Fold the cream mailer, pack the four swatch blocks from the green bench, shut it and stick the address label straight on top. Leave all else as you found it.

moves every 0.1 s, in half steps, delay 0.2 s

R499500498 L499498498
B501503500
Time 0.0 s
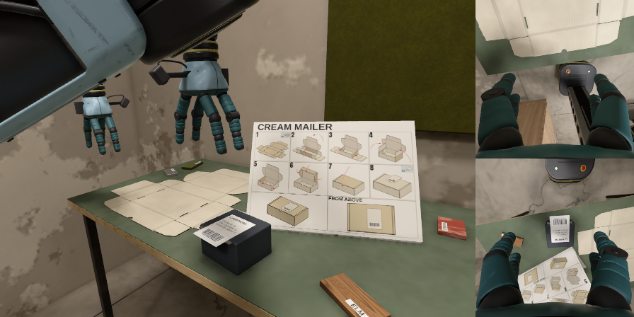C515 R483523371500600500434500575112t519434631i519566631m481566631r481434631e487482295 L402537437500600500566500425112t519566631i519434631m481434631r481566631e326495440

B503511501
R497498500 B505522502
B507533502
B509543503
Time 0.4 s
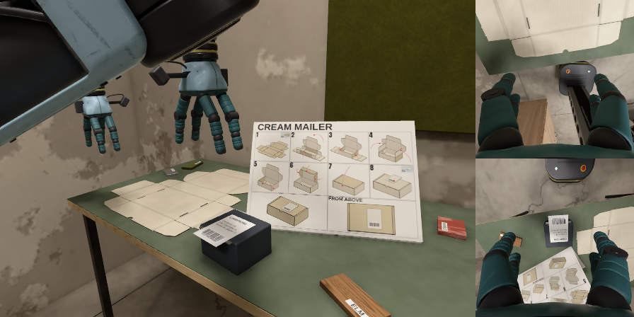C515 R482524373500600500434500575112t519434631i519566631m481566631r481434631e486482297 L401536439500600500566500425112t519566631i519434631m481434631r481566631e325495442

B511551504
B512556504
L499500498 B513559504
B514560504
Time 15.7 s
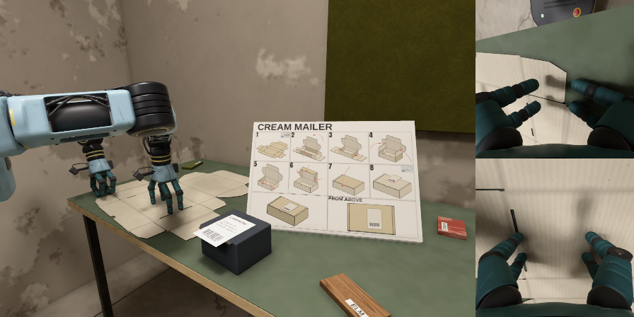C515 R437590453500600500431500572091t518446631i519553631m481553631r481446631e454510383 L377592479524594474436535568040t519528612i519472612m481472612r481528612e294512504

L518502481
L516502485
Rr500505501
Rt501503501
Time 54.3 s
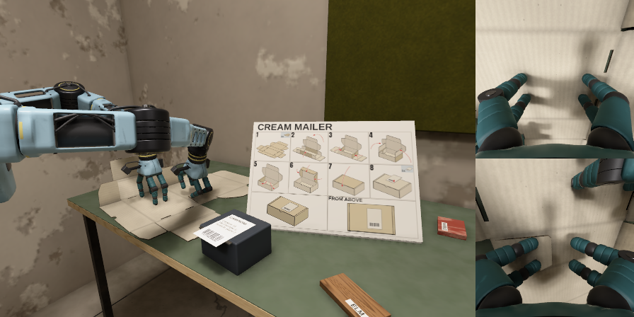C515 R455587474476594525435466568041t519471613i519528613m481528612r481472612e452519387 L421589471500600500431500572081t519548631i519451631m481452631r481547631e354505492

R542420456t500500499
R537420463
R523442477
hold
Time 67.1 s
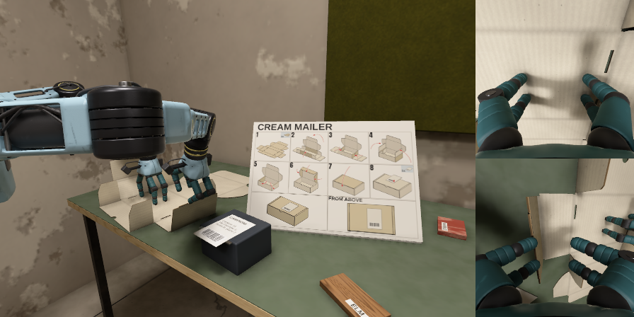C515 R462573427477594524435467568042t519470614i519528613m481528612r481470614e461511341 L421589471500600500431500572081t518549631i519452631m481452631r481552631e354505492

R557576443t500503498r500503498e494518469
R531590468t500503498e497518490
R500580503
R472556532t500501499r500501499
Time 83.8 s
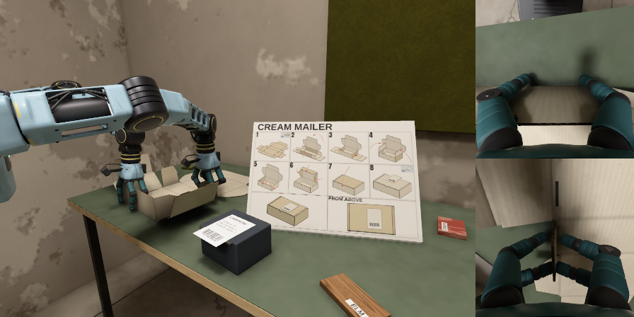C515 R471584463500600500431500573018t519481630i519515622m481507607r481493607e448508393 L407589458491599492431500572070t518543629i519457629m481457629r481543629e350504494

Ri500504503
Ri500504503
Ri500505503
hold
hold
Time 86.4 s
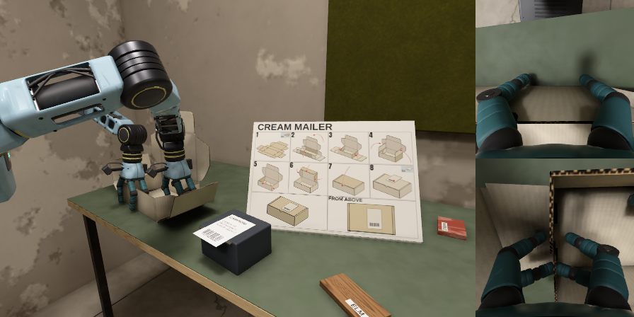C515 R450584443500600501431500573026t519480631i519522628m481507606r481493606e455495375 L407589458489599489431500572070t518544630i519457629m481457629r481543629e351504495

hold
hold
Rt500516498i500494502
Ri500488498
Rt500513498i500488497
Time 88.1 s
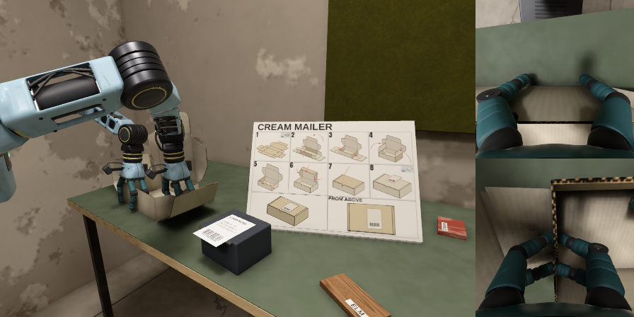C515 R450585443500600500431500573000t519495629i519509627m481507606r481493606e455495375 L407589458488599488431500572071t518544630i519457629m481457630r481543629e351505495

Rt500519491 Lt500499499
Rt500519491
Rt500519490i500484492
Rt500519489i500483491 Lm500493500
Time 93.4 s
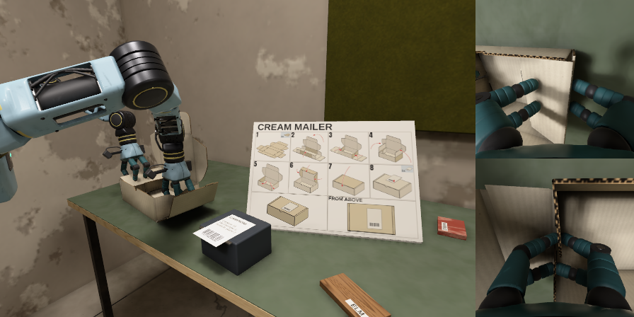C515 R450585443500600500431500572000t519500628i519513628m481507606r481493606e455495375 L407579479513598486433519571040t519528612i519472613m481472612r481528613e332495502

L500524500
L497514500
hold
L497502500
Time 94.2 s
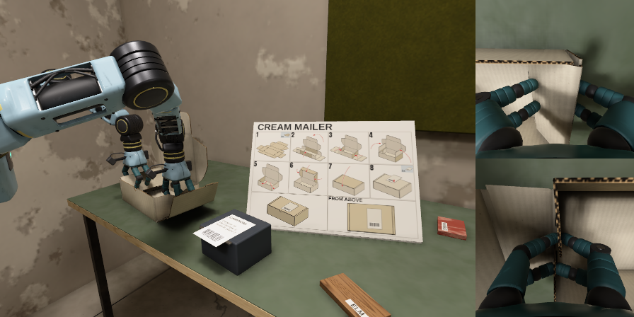C515 R450585443500600500431500572000t519500628i519513628m481507606r481493606e455494375 L407583479501600500431501573041t519528612i519471613m481471613r481528613e340494498

L497504500t500497497i500499500m500499500r500497497
L494510505i500499500m500499500
L491516507t500501500
L491520507t500499501i500504499m500504499r500498500
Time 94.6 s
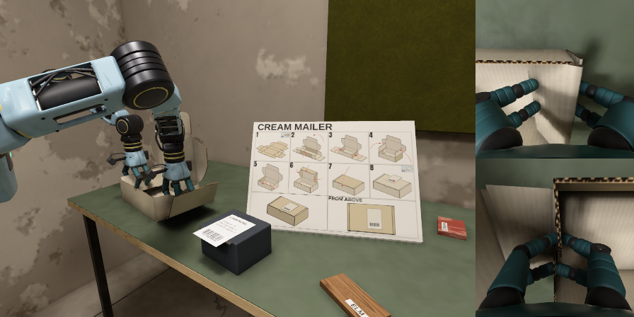C515 R450585443500600500431500572000t519500628i519513628m481507606r481493606e455494375 L406584480500600500431500573038t519526610i519472612m481472612r481526611e340494498

L491524507t500498500i500506498m500506498r500496500
L491524507r500497500
L491524507t500497498i500504498m500504498r500497499e496524508
L493522508t500498498i500503498m500503498r500498498e495528509
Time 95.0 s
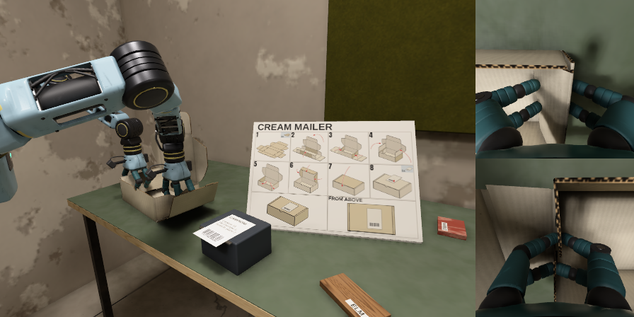C515 R450585443500600500431500572000t519500628i519513628m481507606r481493606e455494375 L405588481500600500431500573032t519525611i519476611m481476611r481523610e340496499

L493522508r500498498e496528508
L492522509
L493518508t500499499m500501500
L495514507i500502500m500502500r500498500
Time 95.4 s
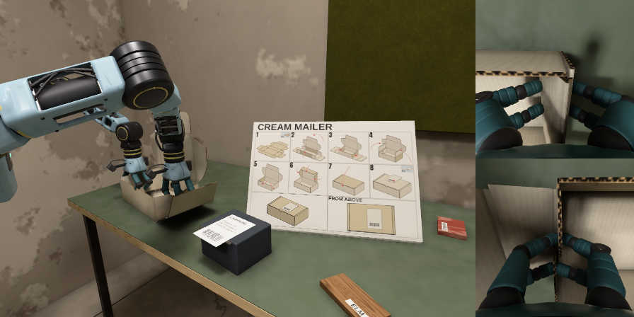C515 R450585443500600500431500572000t519500628i519513628m481507606r481493606e455495375 L404591482500600500431500573028t519523609i519478608m481478608r481521608e339500500

L495510507t500499499i500503499r500498499
Lt500498499m500503499r500498499
Li500504499m500504499r500498498
L497504502t500495498i500507497m500507497r500494497
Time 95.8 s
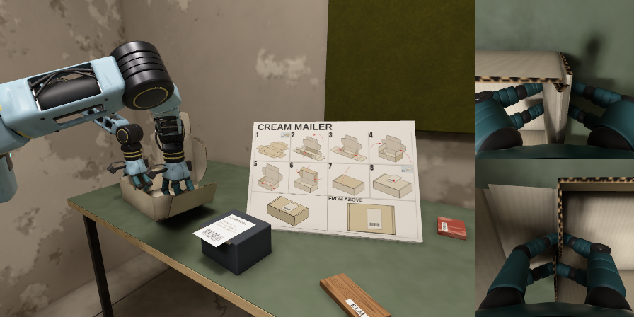C515 R450585443500600500431500572000t519500628i519513628m481507606r481493606e455495375 L404592483500600500431500573026t519521608i519479608m481479608r481519608e339500500

Lt500495498i500507497m500507497
Lm500507497r500495498
Lt500496499i500506498m500506498r500497499
hold
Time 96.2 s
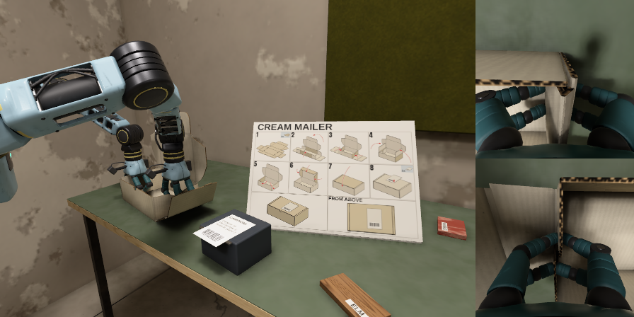C515 R449585443500600500431500572000t519500628i519513628m481507606r481494606e455495375 L404592483500600500431500573019t519517607i519483606m481482606r481515605e339501500

hold
L496508501
L496518501
L494524502
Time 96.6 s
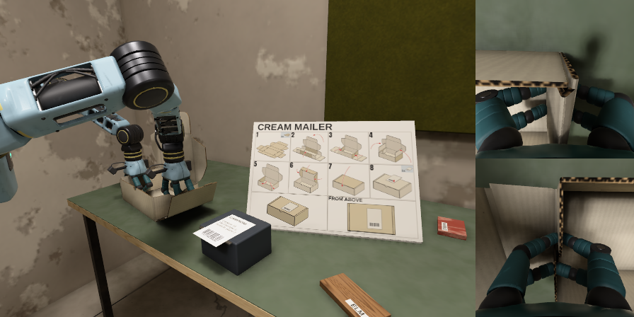C515 R449585443500600500431500572000t519500628i519513628m481507606r481494606e455494375 L404592483500600500431500573015t519515606i519484606m481483606r481514605e339501500

L494530502i500503499r500498500
L494526502504500505500
L492524503507500509500
L492530503507500509500t500498500i500503500m500504500r500496500
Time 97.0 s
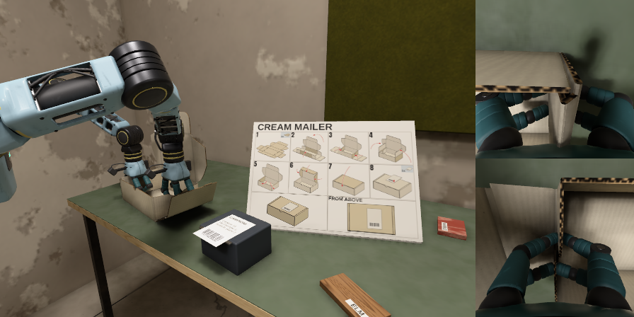C515 R449585443500600500431500572000t519500628i519513628m481507606r481494606e455495375 L404593483500600502431499573012t519515606i519486605m481486605r481514605e340501500

L494534502505500506500t500497500i500503500r500496500
L496536501502500503500t500497500i500503500m500504500r500496500e510528500
L496532501t500497500i500503500r500496500e501530504
L496524501t500497499
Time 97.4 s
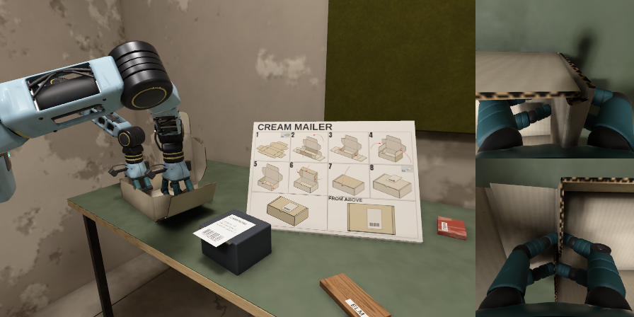C515 R449585442500600500431500572000t519500628i519513628m481507606r481494606e455495375 L404594483495600506431492572008t519513607i519489605m481489605r481512605e343502499

L496516501
L496514501r500496499
Lm500503499
hold
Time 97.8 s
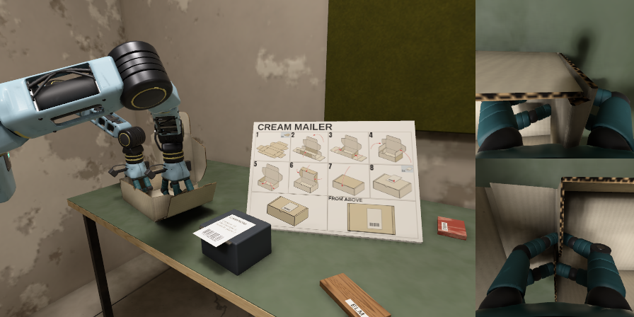C515 R449585442500600500431500572000t519500628i519513628m481507606r481494606e455495375 L404594483495600507431492572006t519512607i519490606m481489606r481512605e342503499

hold
L497508500495500497500t500499499m500501499r500498499
L497502500492500493500t500500499i500499500m500499500r500500499
L497496500488500492500t500502500i500498500m500498500r500502500
L497492500488500489500t500504500i500496500m500496500r500504500
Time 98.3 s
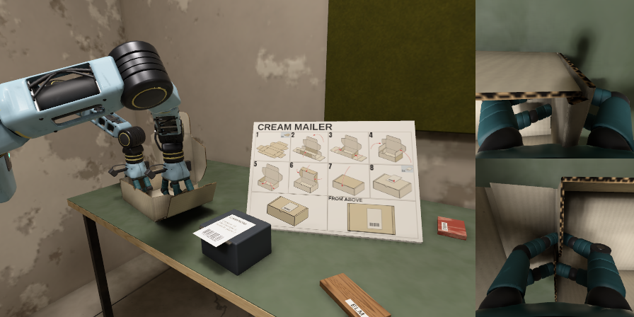C515 R449585442500600500431500572000t519500628i519513628m481507606r481494606e455495375 L404594483495600506431492572006t519513607i519490606m481490606r481512605e341503500

L497492500491500492500t500506501i500492501m500493501r500507501
Lt500506501i500491501m500491501r500507502
Lt500504501i500491502m500492502
Lt500502501i500493502m500493502r500503502
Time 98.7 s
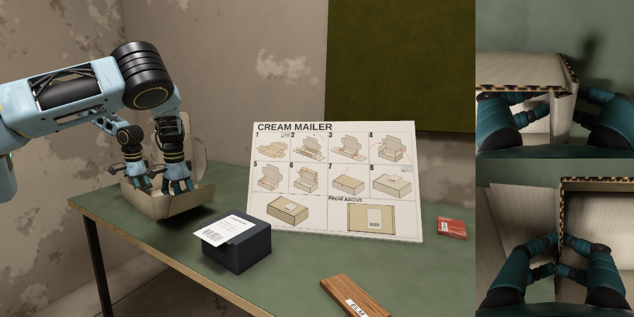C515 R449585443500600500431500572000t519500628i519513628m481507606r481494606e455495375 L404593483500600501431499573018t519518607i519484607m481483607r481517606e338503501

Li500496502
Li500500501m500497502
Li500502500m500499501r500500501
Li500503500m500501501
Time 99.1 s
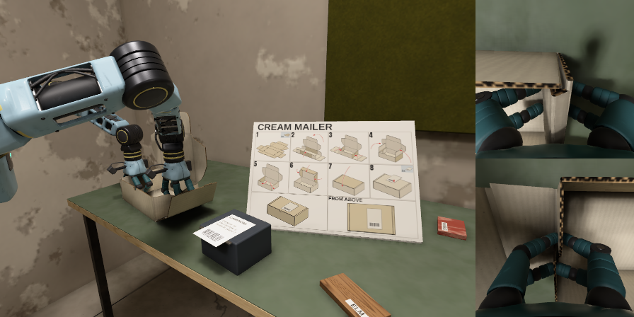C515 R449585443500600500431500572000t519500628i519513628m481507606r481494606e455495375 L404592483500600500431500573028t519521609i519477609m481476609r481521608e338503501

Li500503500m500503500
Lm500504499
hold
Lt500495500i500500499m500506499r500495500
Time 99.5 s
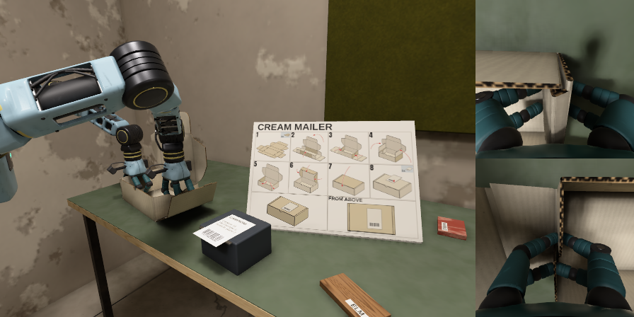C515 R449585443500600500431500572000t519500628i519513628m481507606r481494606e455495375 L404592483500600500431500573027t519521609i519478609m481476610r481521609e338503501

L497500500i500499500m500501500
L496498501r500495500
Lt500495500r500495500
Lr500495500
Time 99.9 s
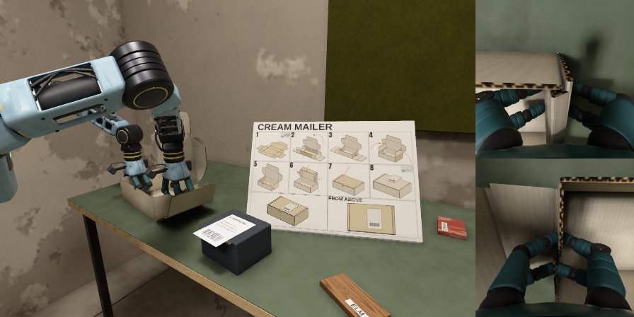C515 R449585443500600500431500572000t519500628i519513628m481507606r481494606e455495375 L404593483500600500431500573022t519517609i519478609m481479610r481517609e337503501

L500500500t500495500r500495500
Lt500495500r500495500
Lt500495500r500495500
Lt500501500r500495500
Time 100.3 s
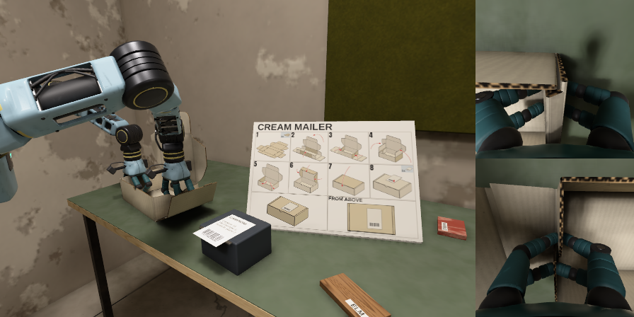C515 R449585443500600500431500572000t519500628i519513628m481507606r481494606e455495375 L403592483500600500431500573018t519512609i519478609m481478610r481512609e337503501

Lt500500499i500502499m500503498r500499499
Lt500498498i500506497m500507496r500497497
Lt500495497i500509496m500510495r500494495
Lt500495497i500508496r500493495
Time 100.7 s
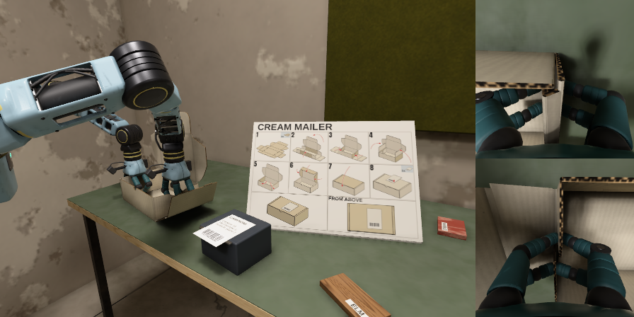C515 R449585443500600500431500572000t519500628i519513628m481507606r481494606e455495375 L403592484500600500431500573016t519510609i519478609m481478610r481508610e337503501

Lt500496498i500506497
Lt500496499i500504498r500494497
Lm500504498
hold
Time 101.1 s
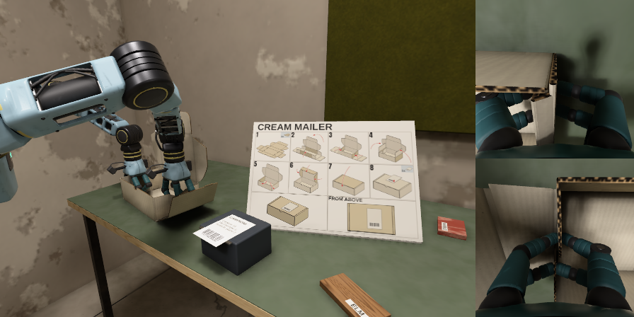C515 R450585443500600500431500572000t519500628i519513628m481507606r481494606e455495375 L403593484500600500431500573006t519507607i519485606m481484607r481506607e337503501

hold
L500504497
L500510497r500496497
L502516496
L502518496
L502522496
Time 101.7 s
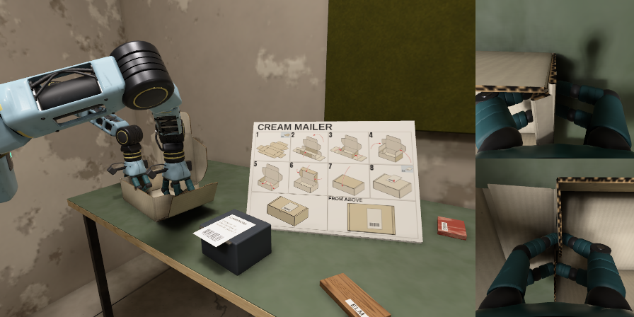C515 R450585443500600500431500572000t519500628i519513628m481507606r481494606e455495375 L403593484500600500431500573005t519506607i519485607m481484607r481505607e337504501

L502526496
L502526496
hold
L500526497
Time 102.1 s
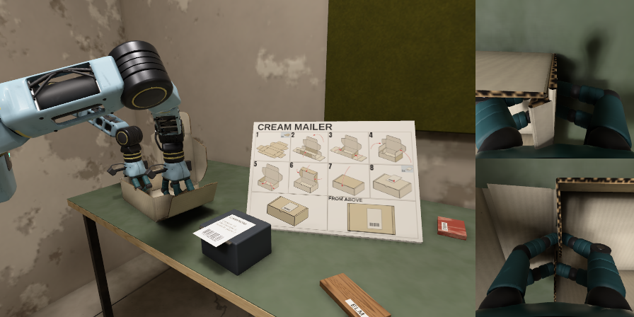C515 R449585443500600500431500572000t519500628i519513628m481507606r481494606e455495375 L404594484501600500431501573004t519506606i519485605m481485606r481505606e337504501

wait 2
L500514497502500503500
L499504496505500506500
L500502497509500508500
L500502497512498511500
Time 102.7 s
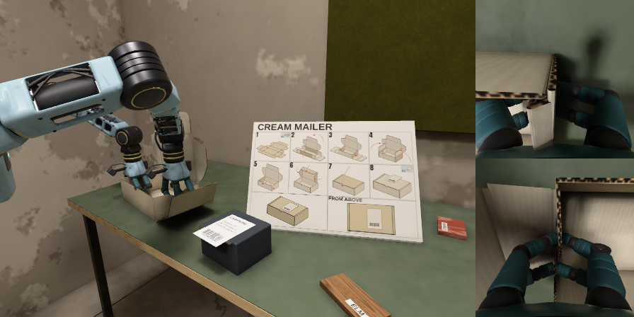C515 R449585443500600500431500572000t519500628i519513628m481507606r481494606e455495375 L403594484501600500432501573004t519506606i519485605m481485606r481505606e338504501

L500510497m500505498
L502520496
L502530496
L500536497504500505500
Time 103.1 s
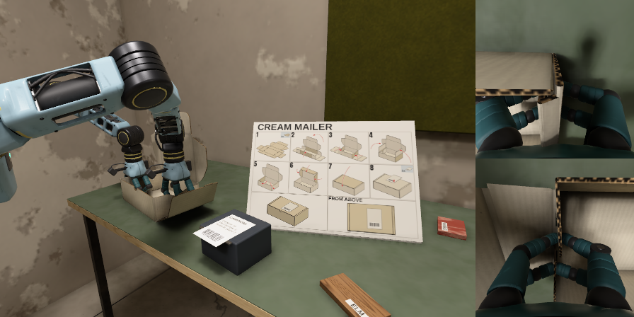C515 R449585443500600500431500572000t519500628i519513628m481507606r481494606e455495375 L403593484497600504431495572005t519506607i519485606m481484607r481505606e340504500

L499536496
L499534496505500506500
L499526496e521506491
L499518496e517498492
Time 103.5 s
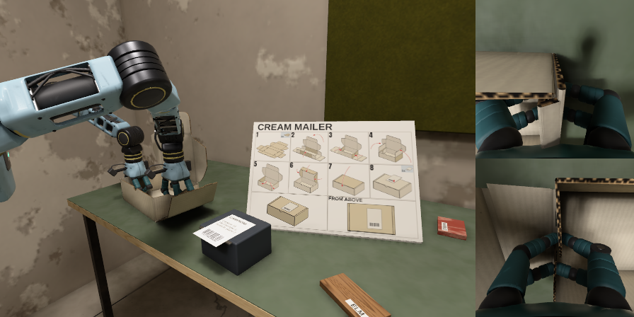C515 R449585442500600500431500572000t519500628i519513628m481507606r481494606e455495375 L403594484498600504431496573004t519505606i519485606m481485607r481505606e340504501

L500516497
hold
hold
L499506496501500502500
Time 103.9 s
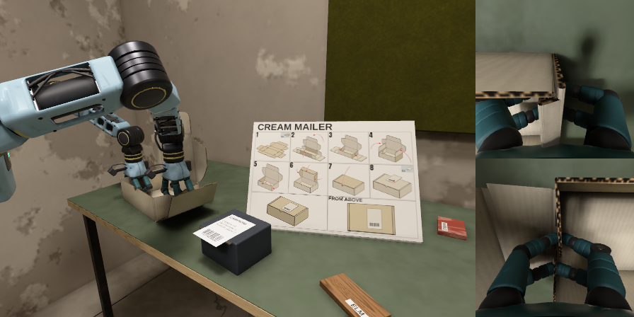C515 R449585443500600500431500572000t519500628i519513628m481507606r481494606e455495375 L403594484497600504432495573004t519506607i519485606m481484607r481505606e340504500

L501498494499500498500
L502502496501498502500
L500510497505498503500
L500518497
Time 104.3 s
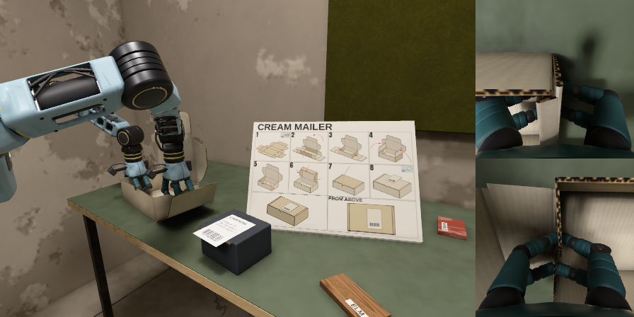C515 R450585443500600500431500572000t519500628i519513628m481507606r481494606e455495375 L403593484498600502432497573005t519506607i519485606m481484607r481505607e339504501

L500526497
L500532497502500503500
L500538497
hold
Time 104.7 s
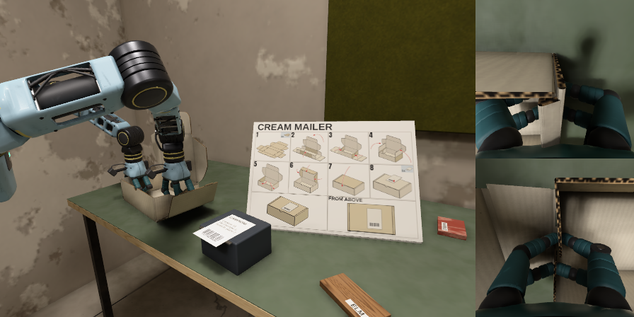C515 R450585443500600500431500572000t519500628i519513628m481507606r481494606e455495375 L404594484498600504431496573004t519506607i519485606m481485607r481505606e340504500

L499534498
L499526498
L499518498
L499516498
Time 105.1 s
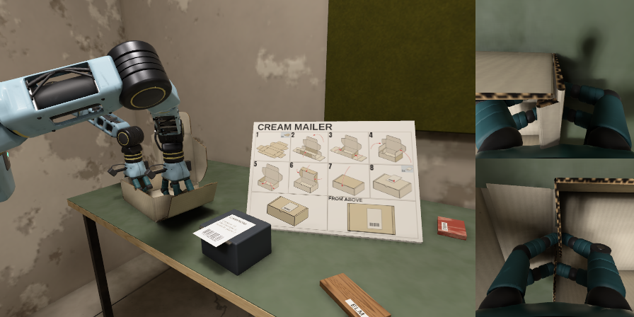C515 R449585442500600500431500572000t519500628i519513628m481507606r481494606e455495375 L404594484498600503432497573004t519506606i519485606m481485607r481505606e340504501

hold
hold
L500510497501500502500t500498499i500503499m500504498r500497498
L503504498497500500500t500499500i500501500m500501500r500499500
L506498498495498497500t500501500i500499500m500499500r500501500
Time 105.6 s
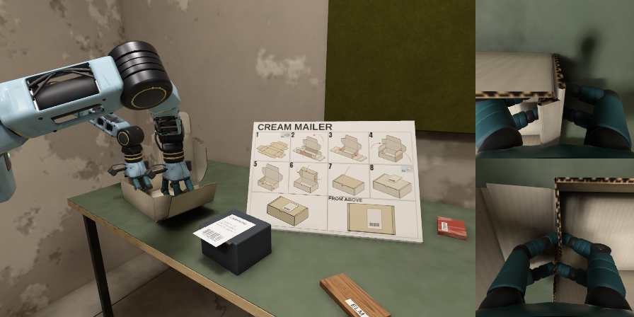C515 R449585442500600500431500572000t519500628i519513628m481507606r481494606e455495375 L404594484498600503432496573004t519506607i519485606m481485607r481505606e340504501

L509492498496498495500t500503500i500497500m500497500r500503500
L507492499498500497500t500505500i500495500m500495500r500505500
L503494498499500498500t500514501i500491503m500491502r500514501
Lt500515501m500490503r500516501
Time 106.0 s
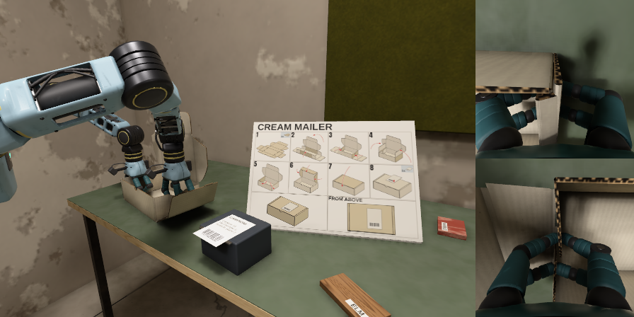C515 R450585443500600500431500572000t519500628i519513628m481507606r481494606e455495375 L405593484500600500431500573010t519509607i519483606m481482608r481508607e338504501

Lt500510501i500494503m500491503r500511501
Lt500502501i500497502m500494502r500504501
Lm500496501
Lr500499501
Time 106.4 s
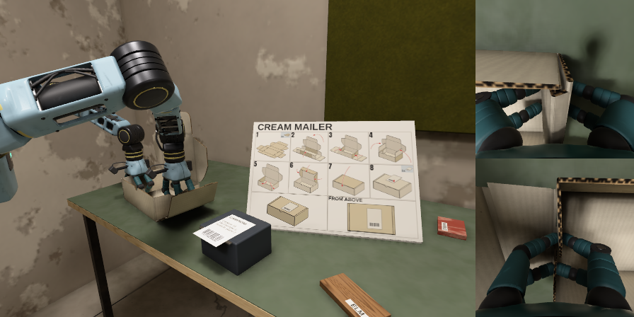C515 R450585443500600500431500573000t519500628i519513628m481507606r481494606e455494375 L405592483500600500431500573031t519523609i519475609m481474610r481522608e338504501

Lt500499500
Lr500499500
hold
Lt500495500i500504499m500499500r500495500
L498500501m500499500
Lt500495500i500500499m500499500r500495500
Lt500495500i500499500m500501500r500495500
